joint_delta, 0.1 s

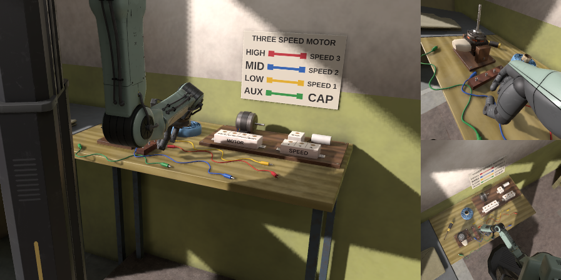R joints -58 -5 100 34 -72 -27, 176 419 832, -33 1 -94, 5 100 -1, 6, tips 22 38 129, 24 74 131, 8 52 90, -13 48 80. Torso joints 741. Base. Camera 99 -926 1330, 18 93 -33, 98 -18 2

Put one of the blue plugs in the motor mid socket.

R502500491507507492501t500499500i500501500m500500500r500500500 B500500500
